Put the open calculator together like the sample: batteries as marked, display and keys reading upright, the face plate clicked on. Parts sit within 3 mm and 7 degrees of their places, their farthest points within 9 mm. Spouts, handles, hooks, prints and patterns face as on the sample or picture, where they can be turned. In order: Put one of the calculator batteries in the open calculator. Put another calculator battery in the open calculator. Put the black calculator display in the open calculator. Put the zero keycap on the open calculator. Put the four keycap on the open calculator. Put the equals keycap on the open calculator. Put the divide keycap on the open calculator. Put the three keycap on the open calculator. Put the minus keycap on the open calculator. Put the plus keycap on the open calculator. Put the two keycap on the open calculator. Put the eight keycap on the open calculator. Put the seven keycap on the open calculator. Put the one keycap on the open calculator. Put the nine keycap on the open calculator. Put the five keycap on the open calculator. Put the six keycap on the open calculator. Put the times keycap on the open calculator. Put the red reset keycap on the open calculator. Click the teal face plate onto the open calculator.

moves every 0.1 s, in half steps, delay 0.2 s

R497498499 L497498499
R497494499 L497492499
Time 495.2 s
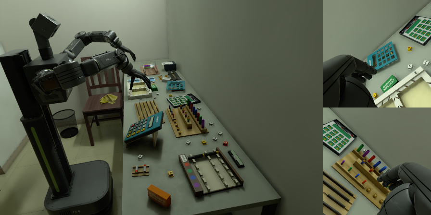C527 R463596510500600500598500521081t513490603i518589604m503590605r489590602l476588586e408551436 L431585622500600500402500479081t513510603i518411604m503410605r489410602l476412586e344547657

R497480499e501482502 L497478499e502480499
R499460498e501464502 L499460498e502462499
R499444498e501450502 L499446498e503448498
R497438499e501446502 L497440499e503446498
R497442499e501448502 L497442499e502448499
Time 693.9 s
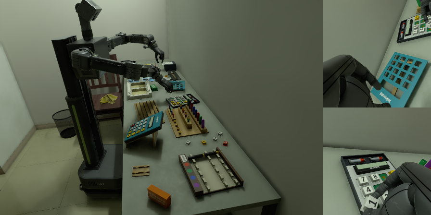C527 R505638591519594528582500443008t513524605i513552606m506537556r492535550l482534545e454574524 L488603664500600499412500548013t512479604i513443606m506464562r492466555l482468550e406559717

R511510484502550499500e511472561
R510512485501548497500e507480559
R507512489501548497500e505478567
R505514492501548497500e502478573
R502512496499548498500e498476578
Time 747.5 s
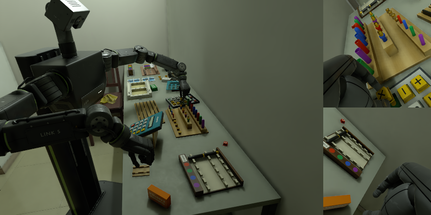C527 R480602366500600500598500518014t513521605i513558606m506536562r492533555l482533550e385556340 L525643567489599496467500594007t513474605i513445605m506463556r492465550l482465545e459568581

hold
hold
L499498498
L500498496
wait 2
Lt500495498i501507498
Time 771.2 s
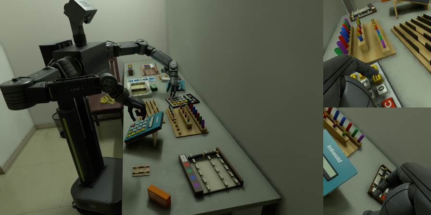C527 R469602435500600500598500519014t513521605i513558606m506536562r492533555l482533550e374556408 L505639587467593486462500592081t512509603i520416606m505414606r492467556l482467550e453566645

L510496545502450492500i500508499m500511500
L513498550503452493500t501496499i500503500m500505500e457488530
L514498555503450493500t500496498i500504500m500505500e462486527
L515498556503452493500t500501500i500503500
L515498556503450493500t500497501i500505500m500505500r500500498l501500498
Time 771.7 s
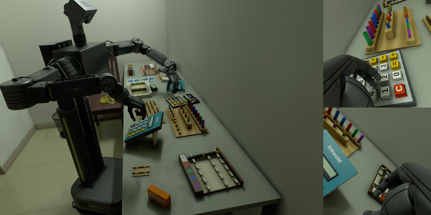C527 R469602435500600500598500519014t513521605i513558606m506536562r492533555l482533550e374556408 L508639596478595478432501573056t513496605i520427606m505427605r492467556l482467550e444564652

L515498556504452495500t500499500i500499500m501500500r500499500l501500500
L517498555504452495500t500493500i500501500m500502500r500500499l500500499
L516496554504452495500t500494499r500500498l500500498
L516498554507450496500t500500499i500499500m500499500r500500501l500500501
L517498555507450496500t500502500r500500501l500500501
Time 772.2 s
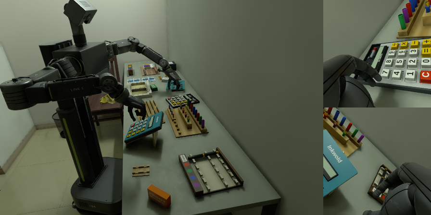C527 R469602435500600500598500519014t513521605i513558606m506536562r492533555l482533550e375556408 L512639608490596475410503544047t513490605i520430605m505431605r492466554l482467549e436563657

L517498555507450496500t500503500
L517498555507450496500
L517498555507450496500
L518496554506450499500
L518496554506450499500
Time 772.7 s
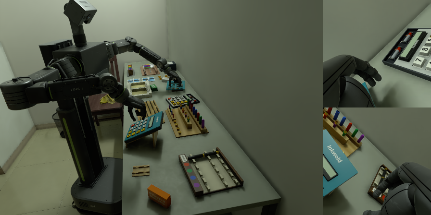C527 R469602435500600500598500519014t513521605i513558606m506536562r492533555l482533550e375556408 L516639620501598478400504509051t512492604i520429605m505429605r492466555l482467550e431563659

L518496554506450499500
L517498555508450498500
L517498555509450499500
L515498556509450499500
L514498555507452500500
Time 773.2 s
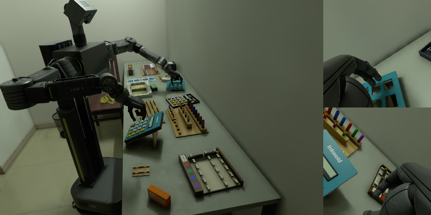C527 R469602435500600500598500519014t513521605i513558606m506536562r492533555l482533550e375556408 L521639633509599486405504470051t512492604i520429605m505429605r492466555l482467550e432563659

L509498555507452500500
L506498557505450501500
L501496557507450503500
L499496557507450503500
L493498555507452503500
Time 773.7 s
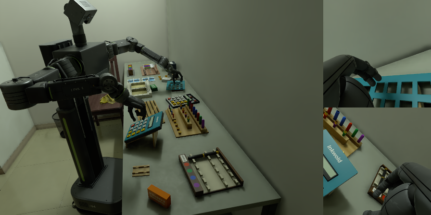C527 R469602435500600500598500519014t513521605i513558606m506536562r492533555l482533550e375556408 L523638645512599494422505438051t512492604i520429605m505429605r492466555l482467550e435563657

L490498554507452503500
L487498552508452505500
L486498550508450505500
L485500546506450506500
L486500543506450506500
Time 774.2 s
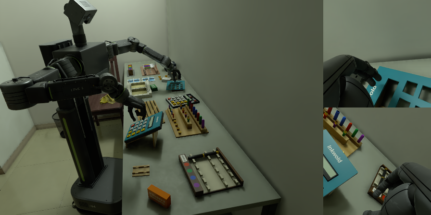C527 R469602435500600500598500519014t513521605i513558606m506536562r492533555l482533550e375556408 L521638656510600502445507416051t512492604i520429605m505429605r492466555l482467550e438563656

L488502539504452507500
L490504534503452505500
L491510524503452505500e550500470
L494514513503454505500
L499510505503466505500
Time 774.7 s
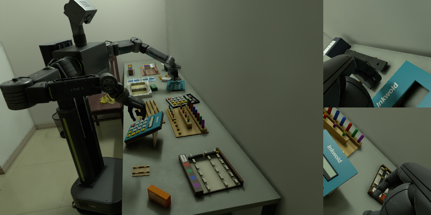C527 R469602435500600500598500519014t513521605i513558606m506536562r492533555l482533550e375556408 L519640664503600507482507402051t512492604i520429605m505429605r492466555l482467550e445564652

L499506503
hold
hold
hold
hold
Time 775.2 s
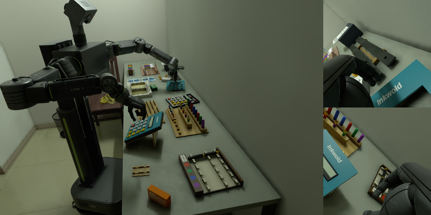C527 R469602435500600500598500519014t513521605i513558606m506536562r492533555l482533550e374556408 L519641665501600508493508401051t512492604i520429605m505429605r492466555l482467550e450564648

L502510508500502500500
L505522516
L503530517
L502528511t500497500i500502500m500503500
L500520504t500495500i500504500m500505500
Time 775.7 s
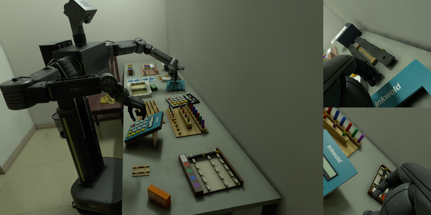C527 R469602435500600500598500519014t513521605i513558606m506536562r492533555l482533550e374556408 L520644667500600508492508401051t512492604i520429605m505429605r492466555l482467550e451565647

L498512501t500495500i500505500m500505500
Lt500495500i500505500m500505500
Lt500496500i500505500m500505500
L499500498t500501500i500505500m500501500
Lt500498500i500501500m500501500
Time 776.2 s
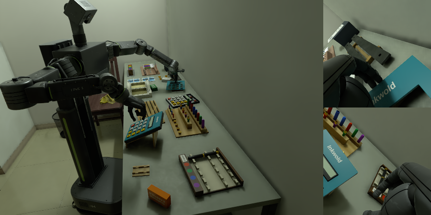C527 R469602435500600500598500519014t513521605i513558606m506536562r492533555l482533550e374556408 L520647668500600508492508401041t513488605i520434606m505435606r492466555l482467550e452566646

Lt501493499i500502499m500503499r500500499l500500499
Lt501487498i500503499m500505498r500500497l501500498
L498494501497500499500t501487498i500505499m500506498
L498484501495500499500t501487498i499506499m500507498l501499498
L498470501493500500500r500500498l501500498
L498460501493500500500r500500498l500500498
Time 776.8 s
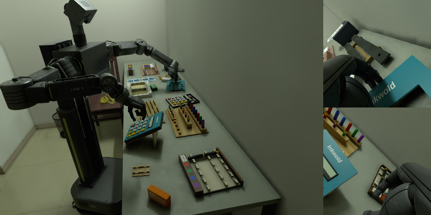C527 R469602435500600500598500519014t513521605i513558606m506536562r492533555l482533550e374556408 L520647668501600507492507401039t513487604i520435605m506435605r492466553l483467548e452566646

L497462502494500501500r500500498l500500498
L497474499
Lr500500498l500500498
hold
hold
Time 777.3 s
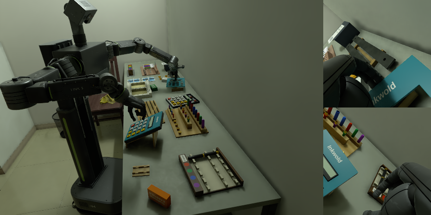C527 R469602435500600500598500519014t513521605i513558606m506536562r492533555l482533550e374556408 L520641667500600503492503400039t513487604i519436605m506436605r492467550l482467545e449564648

L501476478500514500500t500487498i500506500r500499499l500499499
L503452454502530499500
L507426426502540499500
L507414410502544499500
Re503500501 L510416392502544499500r499499499l500499499e486474508
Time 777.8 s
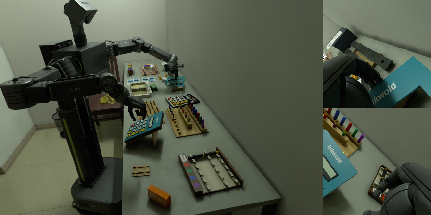C527 R469602435500600500598500519014t513521605i513558606m506536562r492533555l482533550e374556408 L521635661501600504479504402039t513487604i520436605m506436605r492466548l482466544e446562651

L511428382502544499500
L514448371502544499500
L514468364502544499500
L515486361501544497500m499506499r500499499
L514496359499544498500e548488463
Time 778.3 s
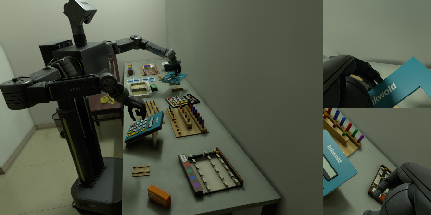C527 R469602435500600500598500519014t513521605i513558606m506536562r492533555l482533550e375556408 L524621636504600506449507414039t513487604i520436605m506436605r491465547l482465543e446558651

L514506359499544498500
L515514361500544500500
L514532366502544499500
L513548373501544497500
L511564384499544498500
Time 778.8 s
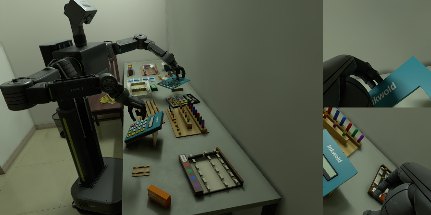C527 R469602435500600500598500519014t513521605i513558606m506536562r492533555l482533550e374557408 L527623607506600505424508435039t513487604i520436606m505436605r491464547l482465543e457557642

L509574397499544498500e546524445
L506574420499544498500
L504566444499542498500
L500546469499530498500
L498524489499516498500
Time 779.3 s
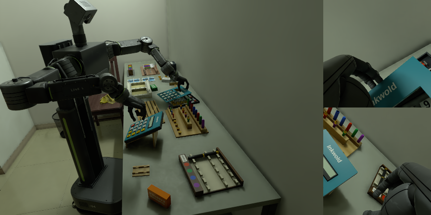C527 R469602435500600500598500519014t513521605i513558606m506536562r492533555l482533550e374556408 L529637586509600504408510462039t512487604i520436606m505436605r491464547l482465543e465562632

hold
hold
hold
L535500507495500503500
L565504512490498506500
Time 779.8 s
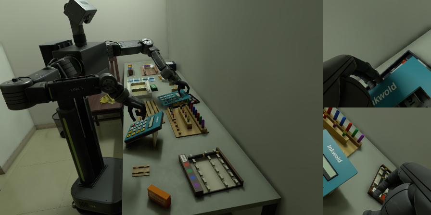C527 R469602435500600500598500519014t513521605i513558606m506536562r492533555l482533550e374556408 L529641584510599503406511469039t512487604i520436606m505436605r491464547l482465543e466563632

L578506514
L565508512e522504466
L545506508
L527504507
hold
